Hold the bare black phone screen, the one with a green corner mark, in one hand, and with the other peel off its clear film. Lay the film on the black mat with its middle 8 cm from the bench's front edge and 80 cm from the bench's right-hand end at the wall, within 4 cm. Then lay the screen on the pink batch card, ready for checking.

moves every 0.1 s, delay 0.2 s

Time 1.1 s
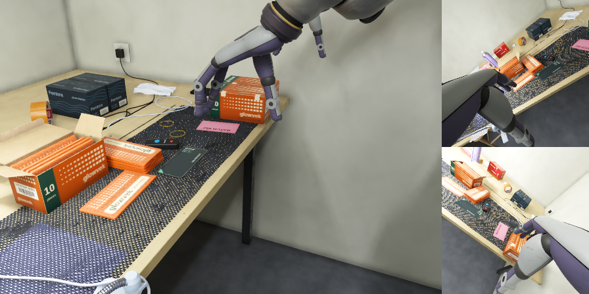C527 R551554505501600500406501535106t516488636i528615637m506616638r482616634 L506555401499600500593501464105t517512636i528385637m506384638r482384634

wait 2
Lr501510502
Lr504541499
Lr506569479
Lr505567459
Lr503540464
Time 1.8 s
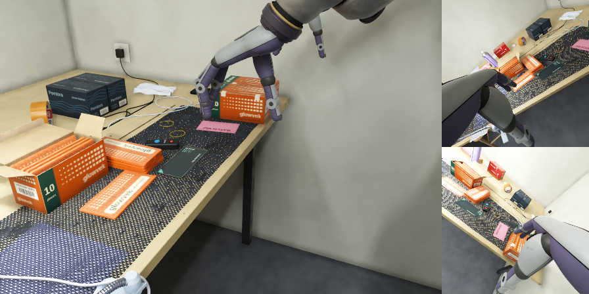C527 R551554505501600500406501535106t516488636i528615637m506616638r482616634 L506555401499600500593501464105t517512636i528385637m506384638r485412635

hold
Lr500505490
Lr500503491
L498504506
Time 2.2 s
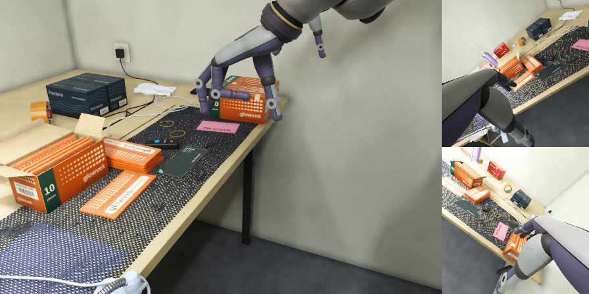C527 R551554505501600500406501535106t516488636i528615637m505616638r482616634 L506555401499600500593501464105t517512636i528385637m505384638r489466597

L495509516499499500500
L491516527498498500500
L488521535497497500500
L486524540496497500500
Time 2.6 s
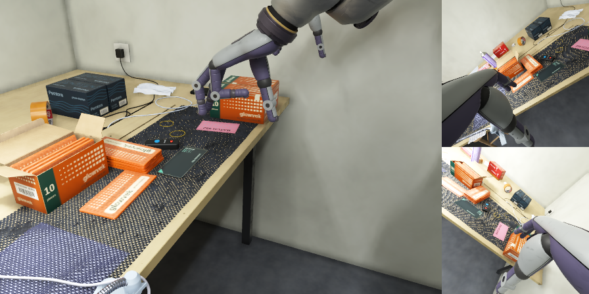C527 R551554505501600500406501535106t516488636i528615637m506616638r482616634 L505558405500600499594500465105t516512636i528385637m505384638r489469588

L486524543496497500500
L486525543497497501500
L486524541497497501500
L486525543497497500500
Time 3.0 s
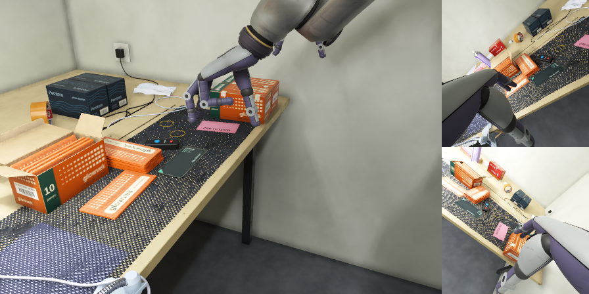C527 R551554505501600500406501535106t516488636i528615637m506616638r482616634 L498568423501600493595497469105t517512636i528385637m505384638r489469588

L486524543497498500500
L486525544497498501500
L486526543497497501500
L486525542497497501500
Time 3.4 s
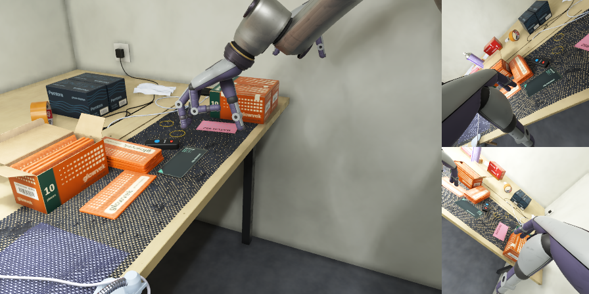C527 R551554505501600500406501535106t516488636i528615637m505616638r482616634 L492579442501599488596496473105t517512636i528385637m506384638r489469588

L485525541497497501500
L486528538497497501500
L486534534498498501500
L489532525499498501500
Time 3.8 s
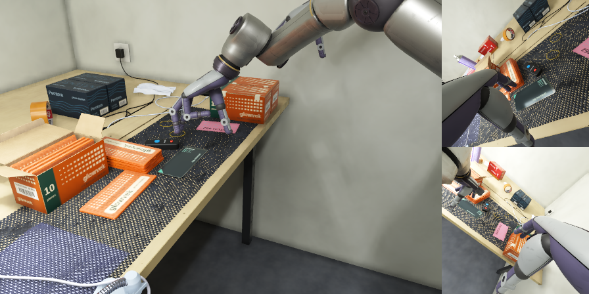C527 R551554505501600500406501535106t516488636i528615637m506616638r482616634 L485591460502599483598495479105t517512636i528385637m505384638r489469588

L492527516
L495516508
L497507502
hold
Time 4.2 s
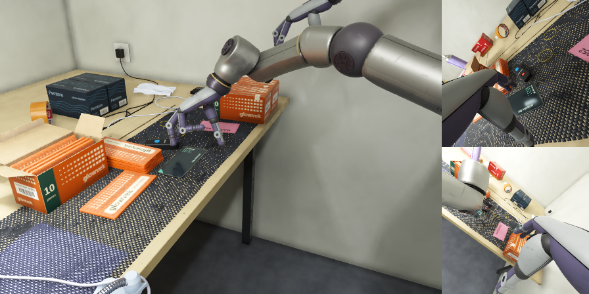C527 R551554505501600500406501535106t516488636i528615637m505616638r482616634 L481604469502598482598494481105t517512636i528385637m505384638r489469588

hold
hold
hold
hold
L499502501
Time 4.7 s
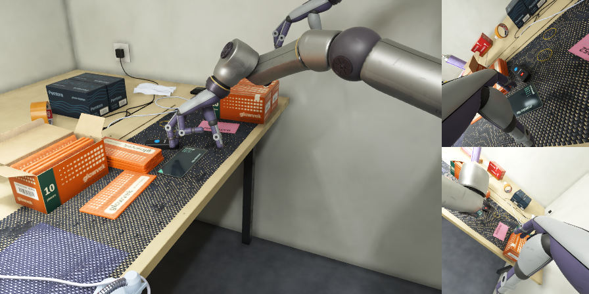C527 R551554505501600500406501535106t516488636i528615637m505616638r482616634 L481604469502598482598495481105t517512636i528385637m506384638r489469588

L498504501
L498505500
L498504500
L498504501
L499504501
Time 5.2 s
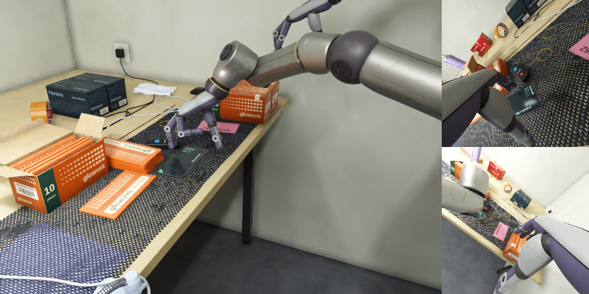C527 R551554505501600500406501535106t516488636i528615637m506616638r482616634 L480606470502598482598495481105t517512636i528385637m505384638r489469588

L499504500
L498504500
L499504500
L500503500
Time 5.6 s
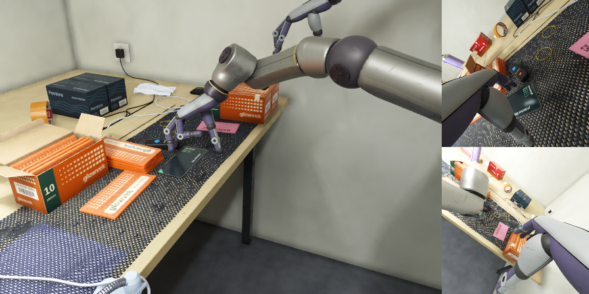C527 R551554505501600500406501535106t516488636i528615637m505616638r482616634 L479608470502598482598495481105t517512636i528385637m506384638r489469588

L500503500
L500503500
L500503500
L500503500
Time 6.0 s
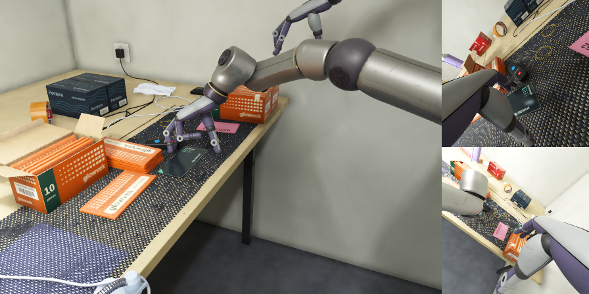C527 R551554505501600500406501535106t516488636i528615637m505616638r482616634 L479609470501598482598495481105t517512636i528385637m506384638r489469588

L500503500
L500503500
L500503500
L500502500
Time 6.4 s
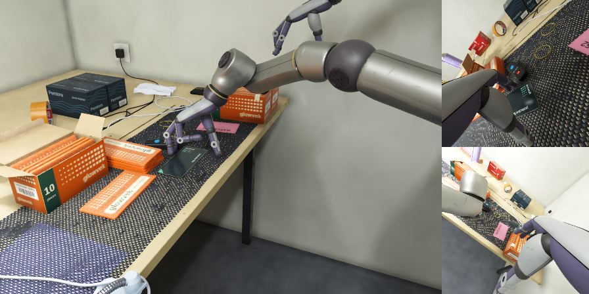C527 R551554505501600500406501535106t516488636i528615637m506616638r482616634 L479610470501598482598495481105t517512636i528385637m506384638r489469588

L500502500
L500503500
L500500500
hold
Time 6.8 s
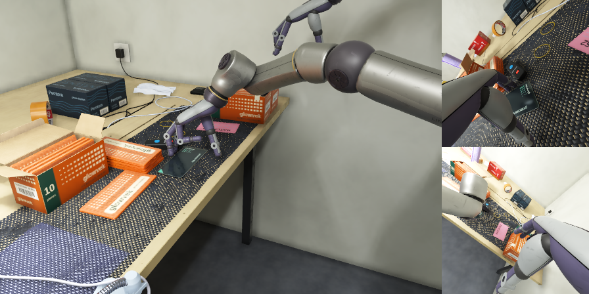C527 R551554505501600500406501535106t516488636i528615637m505616638r482616634 L479611470501598482598495481105t517512636i528385637m505384638r489469588

hold
Li500499500
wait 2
L502500499498500500500
L505499499495500500500
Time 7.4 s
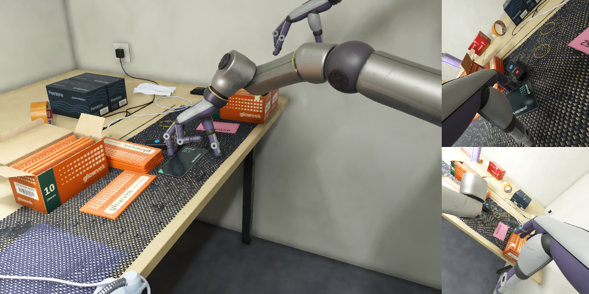C527 R551554505501600500406501535106t516488636i528615637m505616638r482616634 L479611470501598482598495481105t517512636i528385637m505384638r489469588

L507499500494500501500
L507500501495500501500
L509501500
L510500500499500500500i500501500
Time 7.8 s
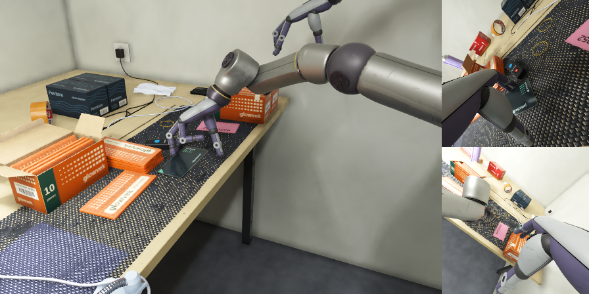C527 R551554505501600500406501535106t516488636i528615637m506616638r482616634 L481611470501597475598495481105t517512636i529384637m505384638r489469588

L513500501
L514500503i500502501
L516500503
L516500503
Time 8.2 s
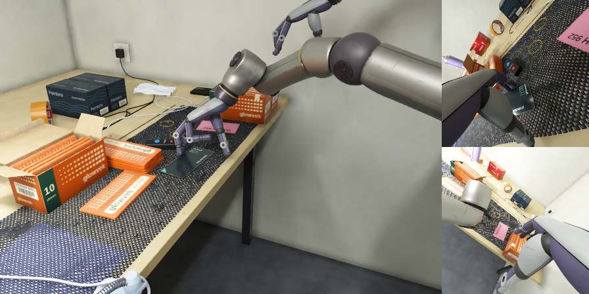C527 R551554505501600500406501535106t516488636i528615637m505616638r482616634 L486611470500596474598495482105t517512636i529384637m505384638r489469588

L516500502
L516500499
L516500496
L516500495
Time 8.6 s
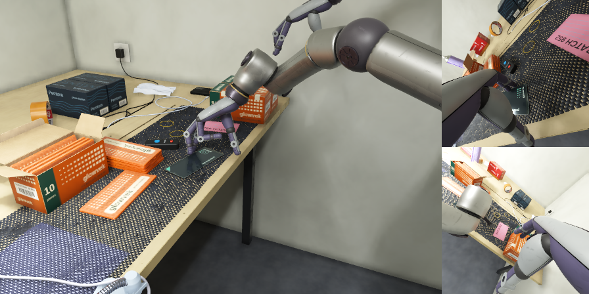C527 R551554505501600500406501535106t516488636i528615637m506616638r482616634 L493611471500597474598495481105t517512636i528385637m505384638r489469588

L516500494
L515500493
L514500493
L513500494
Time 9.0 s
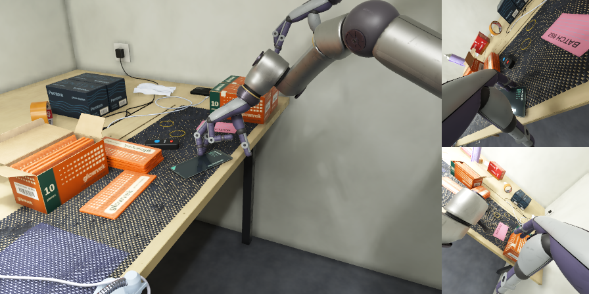C527 R551554505501600500406501535106t516488636i528615637m505616638r482616634 L500611469500597474598495481105t517512636i528385637m505384638r489469588

L508500496
hold
hold
L504500499
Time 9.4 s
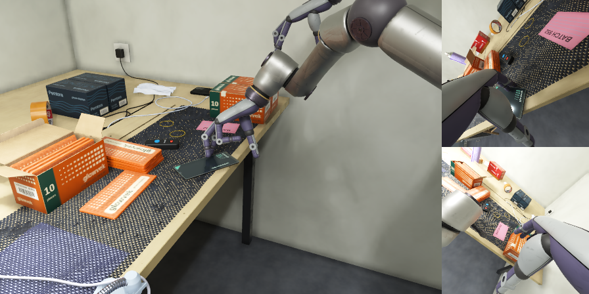C527 R551554505501600500406501535106t516488636i528615637m505616638r482616634 L505611467500597474598495481105t517512636i528385637m506384638r489469588

L509500498i500499500
L512500498
L513500499
L513500499
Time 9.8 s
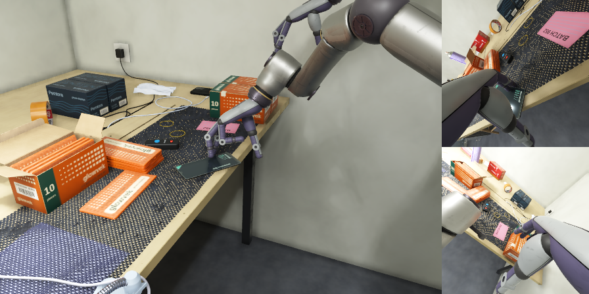C527 R551554505501600500406501535106t516488636i528615637m505616638r482616634 L507611466500597474598495481105t517512636i528385637m506384638r489469588

L512500498i500501500
L510500498
L507500499
L504500499
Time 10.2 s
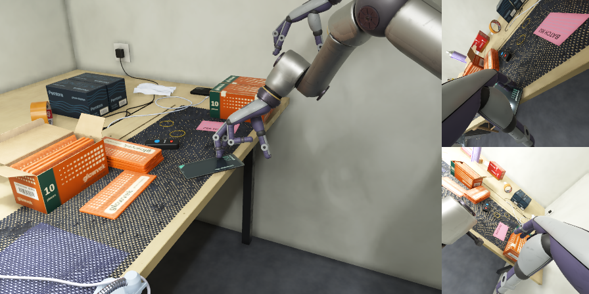C527 R551554505501600500406501535106t516488636i528615637m506616638r482616634 L513611466500597474598495481105t517512636i528384637m505384638r489469588

Li500502501
L499498501i500503501
L498494503i500502501
L495489502i500499500
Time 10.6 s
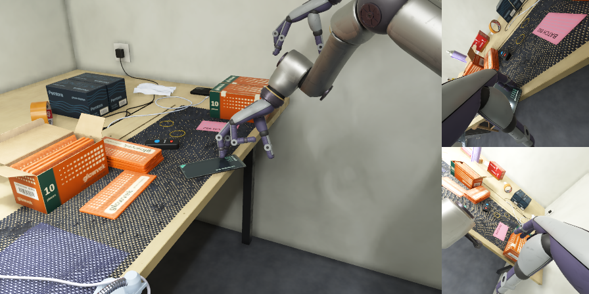C527 R551554505501600500406501535106t516488636i528615637m506616638r482616634 L514611466500597474598495481105t517512636i528385637m506384638r489469588

L492487499
L494491498
hold
hold
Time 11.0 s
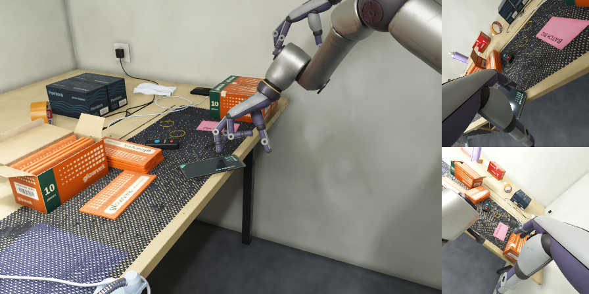C527 R551554505501600500406501535106t516488636i528615637m506616638r482616634 L512606466501597474598494481105t517512636i528385637m506384638r489469588

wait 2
Rr501492501
Rr503464500
Rr506435483
Rr505433465
Rr503454458
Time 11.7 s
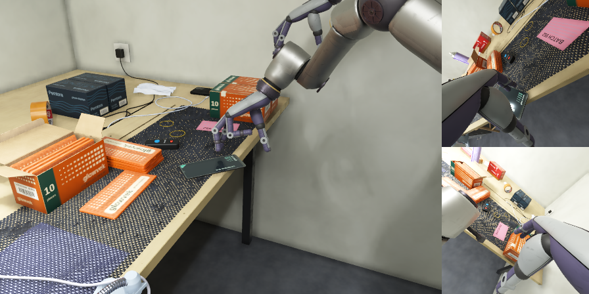C527 R551554505501600500406501535106t516488636i528615637m506616638r484603636 L511606466501597474598494482105t517512636i528385637m505384638r489469588

Rr501482476
Rr500494490
Rr500497493
R500502500501499499500t500505501i499495501m500494500 L498500499500499500500t500495501i499505501m500506500
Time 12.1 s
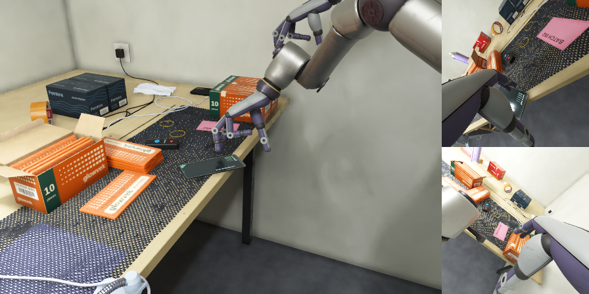C527 R551554505501600500406501535106t517488636i528615637m505616638r489533595 L511606466501597474598494482105t517512636i528385637m505384638r489469588

R500506500504497497500t500511501i499489501m500489500 L495500498500497500500t500489501i499511501m500511500
R499511500507493495500t500512501i499488500m500488500 L492500496501496500500t500488501i499513500m500512500
R499515501509490493500t500512500i499490499m500488500 L490500495502495500500t500488500i499511500m500512500
R498517501511489492500t500511500i499490500m500488500 L488500494502494500500t500489500i499510500m500512500
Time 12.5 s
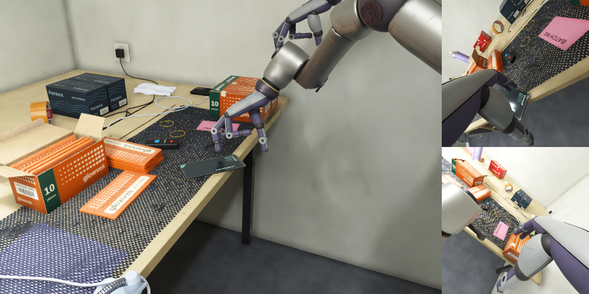C527 R551554505502600501406501534105t517491636i528611638m505612638r489531589 L511606466501597474598494483105t517509636i528388638m505388638r489469588

R498517501511489492500t500511500i499488500m500488500 L488501494501494500500t500489500i499511500m500512500
R498516501511489491500t500512500i499488500m500488500 L488500494501494500500t500488500i499510500m500512500
R498515501511489491500t500511500i499489500m500488500 L488499495501494500500t500489500i499510500m500512500
R498515501511488492500t500510500i499488500m500488500 L487499494502494500500t500490500i499511500m500512500
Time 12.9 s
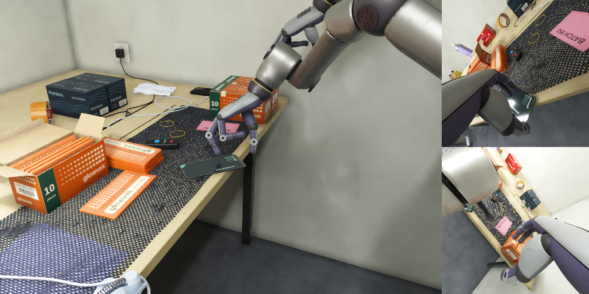C527 R551562506512597519402508518070t517508637i526595638m505594638r489531589 L506606463503597477600495492070t517492637i526405638m506406638r489469588

R498515501511488492500t500509500i499488500m500488500 L488500494502494500500t500491500i499512500m500512500
R497514501511488492500t500509500i499494500m500495500 L488500494501494500500t500491500i499512500m500505500
R497514500510488492500t500500499i500499500 L489500494501494500500t500491500i499507500m500505500
R497513500510488492500t501509498i499493499m500494498r500500498 L488500494501494501500t500497499i500503499m500504499
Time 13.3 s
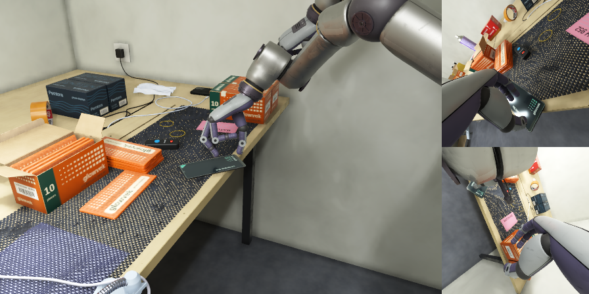C527 R550568508519590539402519503042t517521637i525579638m506579638r489531589 L500606460506598480600494501042t517479637i525419638m506421638r489469588

R496513500511488492500t500501500i500498500m500498500r500500499 L487500494501494501500t501486496i499509497m500511497r500501496
R495512499510488493500t500503501m500499500 L488500494502494500500t500500499i500501500m500501500r500501500
R495513498510488493500t500506499i500497499m500497499r500500499 L488500494502494500500t501491498i500505499m500503499r500501498
R495512499510487493500t501517496i499491498m500491497r500499495 L488500494501494500500t499505502i500496501m500496501r500500502
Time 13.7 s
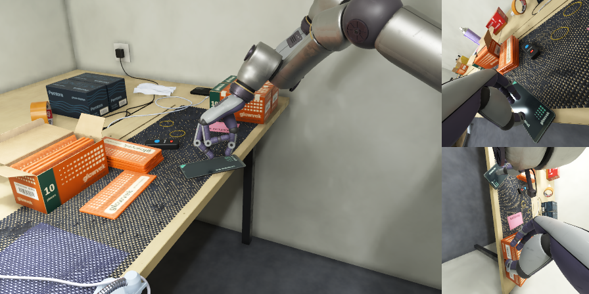C527 R549574509520580556406532489029t517528636i524573638m505574637r489531587 L495606458507598482599495510024t517470636i524428637m506429637r489469587

R494512498510487492500t499499500i500501500m500501500r500500501 L488500494501494500500t500499501i500501500m500501500r500499500
R494511498510488492500 L489500494501495500500t499504502i500496501m500498501r500499502
R494510497510488493500t499491502m500506502 L488500494502495500500
R493511496510487493500m500502501 L488500495502494500500
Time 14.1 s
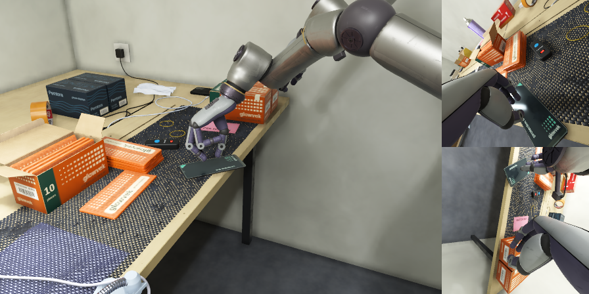C527 R546578508516568572413545477016t517537635i524569637m505569636r489530585 L490606455509598485598494519022t517468636i524429637m505429637r489470587

R493511496510487493500 L488500494501494500500t500501500
R493511495509487493500 L488500494501494500500
R493510494509487494500 L488499494501494500500
R492511494510487494500 L490500495501494500500
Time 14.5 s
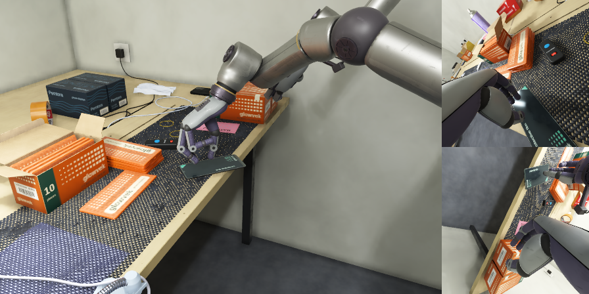C527 R543583507508554584424558470030t516529637i525574638m506575638r489531588 L485606453510599488596493528025t516469637i524427638m505428638r489469588

R492510494510487493500 L492500496501496501500
R491510492509486493500 L495501497501498500500
R491510491509486494500 L497500499
R491511491509486494500 L499500500
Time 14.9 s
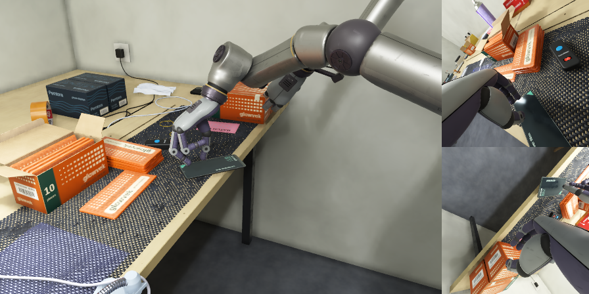C527 R539587505495541591437569465030t516528637i525574638m505575638r489531588 L480606450511599491593493535026t516470637i524427638m506428638r489469588

R492511490509487494500
R492511489509487494500
R492510488508487495500
R491510487508486495500
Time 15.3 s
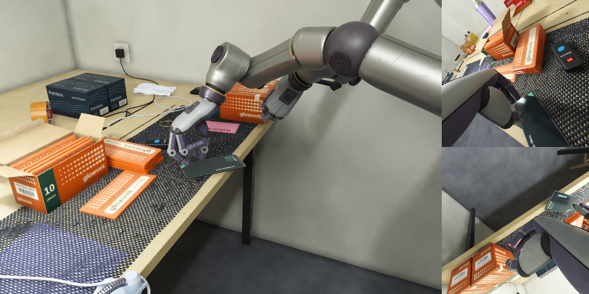C527 R535590502480531593450578463030t516528637i525574638m506575638r489531588 L480606450511599491593492536026t516470637i524427638m506428638r489469588

R491511486509486495500
R492511485509486495500
R493511484508486495500
R492511484508486495500
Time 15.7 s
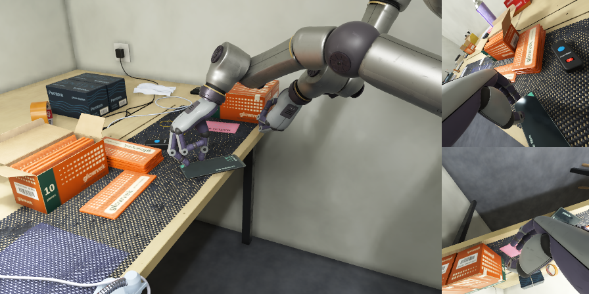C527 R531594496463521591464587466030t516528637i525574638m505575638r489531588 L480606450511599491593492536026t516470637i524427638m505428638r489469588

R493512483508486496500
R493512482508486496500
R494512482508486496500
R494512480508486497500
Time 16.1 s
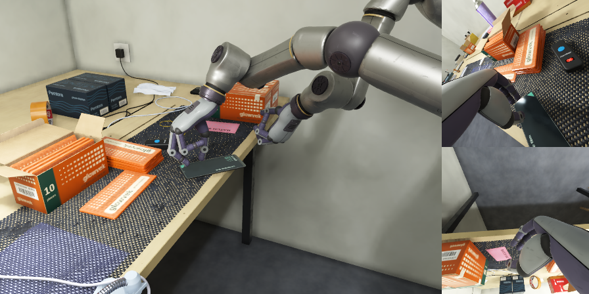C527 R526600487443511582479594472030t516528637i525574638m506575638r489531588 L480606450511599491593492536026t516470637i524427638m505428638r489469588

R495512479508486497500
R495512478508486497500
R496512478507486497500
R497513477507486497500
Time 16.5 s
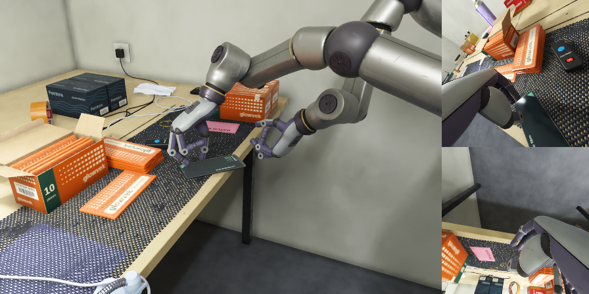C527 R523605478428505569489597481030t516528637i525574638m505575638r489531588 L480606450511599491593492536026t516470637i524427638m506428638r489469588

R498512477508486497500
R499512475507485497500
R500512475507485498500
R500511478506487499500
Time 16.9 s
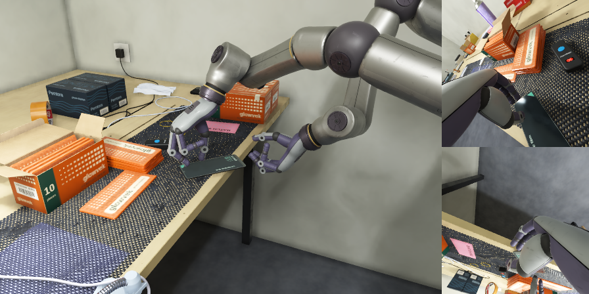C527 R521610467415502552496599491030t516528637i525574638m506575638r489531588 L480606450511599491593492536026t516470637i524427638m505428638r489469588

R500508483504491499500
R501506489503494499500
R501502495
hold
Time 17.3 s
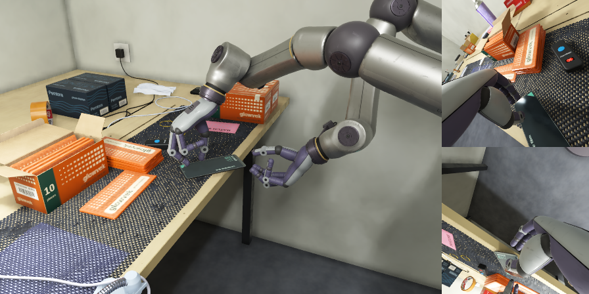C527 R521614456407500536500600499030t516528637i525574638m506575638r489531588 L480606450511599491593492536026t516470637i524427638m506428638r489469588

hold
hold
R494501501
R487502502
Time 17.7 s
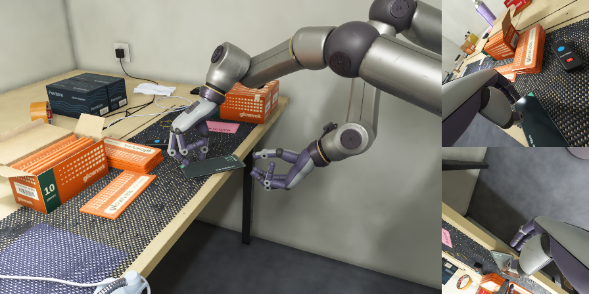C527 R521615455406500533500600500030t516528637i525574638m506575638r489531588 L480606450511599491593492536026t516470637i524427638m505428638r489469588

R484503503
R485502504
R486500505
R488500505
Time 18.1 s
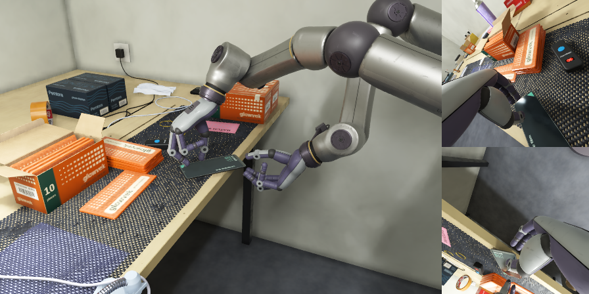C527 R516616456406500533500600500030t516528637i525574638m505575638r489531588 L480606450511599491593492536026t516470637i524427638m505428638r489469588

R491500503
R494500502
R497500501
hold
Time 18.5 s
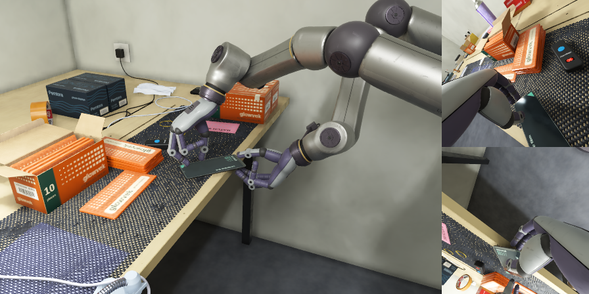C527 R511616457406500533500600500030t516528637i525574638m506575638r489531588 L480606450511599491593492536026t516470637i524427638m505428638r489469588

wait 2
Rt500505500i500496500m500495500
hold
Rt500505500i500495500m500495500
Rt500504500i500496500m500495500
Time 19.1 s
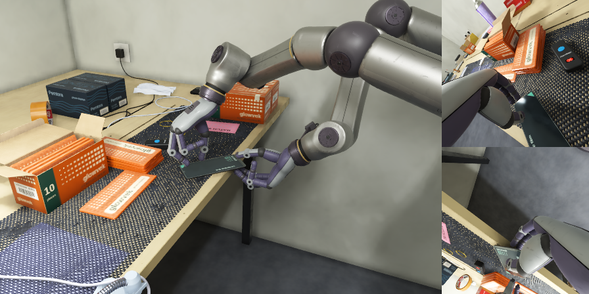C527 R511616458406500533500600500028t516529637i524574638m505574638r489531588 L480606450511599491593492536026t516470637i524427638m506428638r489469588

Rt500503500i500496500m500495500
Rt500503500i500495500m500495500
Rt500504500i500495500m500495500
Rt500504500i500495500m500495500
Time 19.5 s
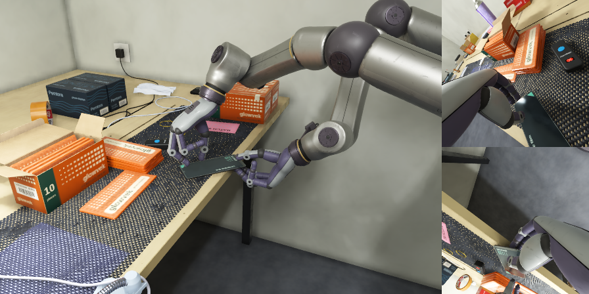C527 R511616458406500533500600500015t516536637i524567638m505566638r489531588 L480606450511599491593492536026t516470637i524427638m506428638r489469588

Rt500504500i500495500m500495500
Rt500504500i500495500m500495500
Rt500504500i500495500m500495500
Rt500504500i500496500m500499500
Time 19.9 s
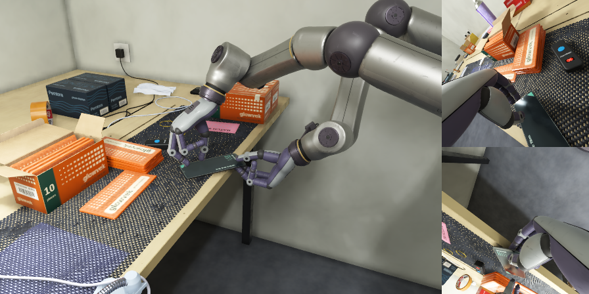C527 R511616458406500533500600500004t517540637i523561638m506560638r489531588 L480606450511599491593492536026t516470637i524427638m505428638r489469588

Rt500507498i500497499m500496498r500500499
Rt502522491i499490495m500489493r500499496
Rt504534483i499483492m500482489r500498495
Rt505536480i498481490m500481488r500499495
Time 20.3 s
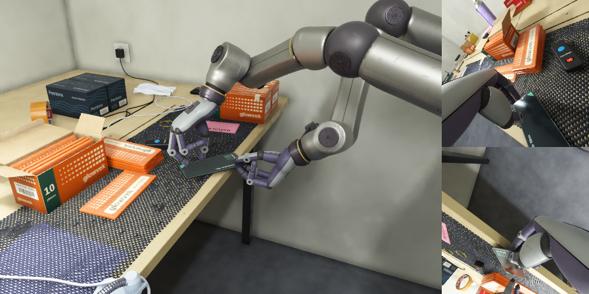C527 R511616458406500533500600500000t517543637i523558638m505558638r489531588 L480606450511599491593492536026t516470637i524427638m505428638r489469588

Ri498479490m500481489r500499495
Rt504535481r500499495
Rr500499495
Rr500499495
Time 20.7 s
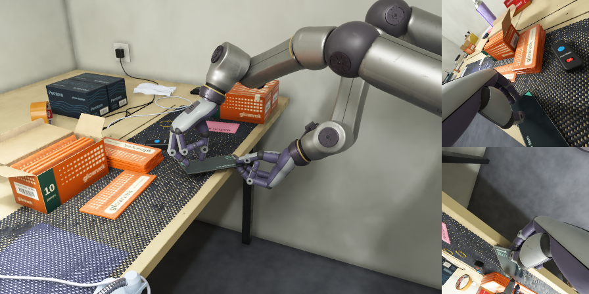C527 R511616458406500533500600500000t517545636i523558638m505557637r489529581 L480606450511599491593492536026t516470637i524427638m506428638r489469588

Rr500499495
R500501500501500499500r500500495
R500501500502500498500
R500501500503500497500r500500497 L500501500500499500500
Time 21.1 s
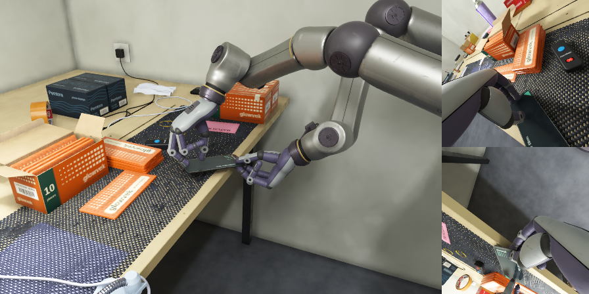C527 R511616458406500533500600500000t517545636i523558638m506556637r489527575 L480606450511599491593492536026t516470637i524427638m506428638r489469588

R500501500504500497500 L500503499
R500501500504500497500 L500505498500498500500
R500501500504500497500 L500506497
R500501500503500498500 L500506498500498500500
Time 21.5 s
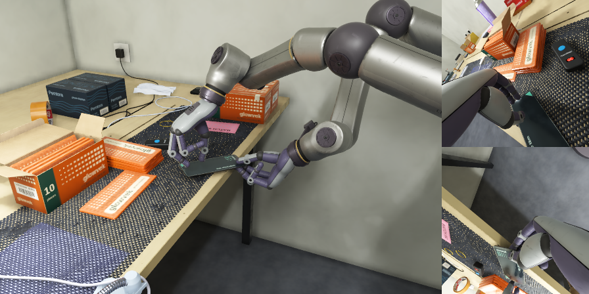C527 R511617458406502533505600506000t517545636i523558638m505556637r489528571 L480606450511599492593492537026t516470637i524427638m505428638r489469588

L500505498500498500500
L500505499
L500503499500499500500
hold
